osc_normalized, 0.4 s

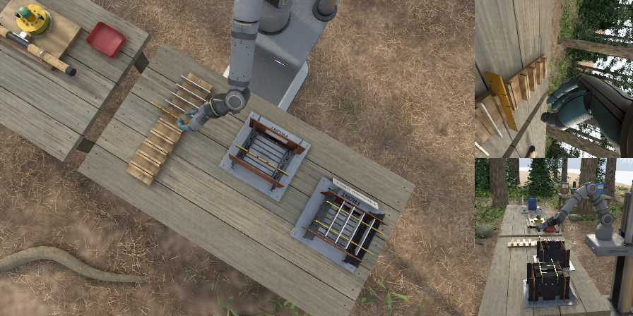R 542 -51 938, 1 -77 -64, 100 0 1, 16, tips 12 25 104, 18 54 105, 4 53 105. Base. Camera 695 234 1919, -12 -7 -99, -50 86 0

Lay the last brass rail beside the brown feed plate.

[0.002, -0.236, -0.360, -0.009, 0.011, 0.000, 0.60, 0.000, 0.000, 0.000, 0.000, 0.000, 0.000, 0.000, 0.000, 0.000, 0.000, 0.000, 0.000]
